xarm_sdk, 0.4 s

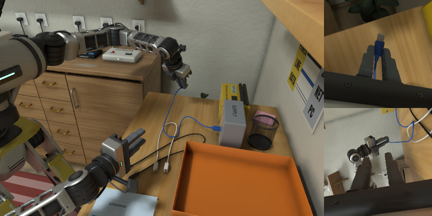R 441 120 122, 19 98 2, 0 2 -100, 26. L 431 524 101, 17 44 -88, 94 -34 1, 15. Base. Camera 695 -318 552, -33 77 -55, 92 40 1
right.set_servo_cartesian([441.0, 120.5, 122.4, -89.1, 0.2, -11.1])
right.set_gripper_position(199)
left.set_servo_cartesian([430.7, 523.9, 100.6, 179.6, -28.0, 70.1])
left.set_gripper_position(114)
base.move(0.0, 0.0, 0.0)

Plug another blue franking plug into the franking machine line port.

right.set_servo_cartesian([441.2, 120.5, 122.3, -89.1, 0.2, -11.1])
left.set_servo_cartesian([470.0, 518.2, 109.1, 179.7, -28.9, 38.6])
left.set_gripper_position(0)
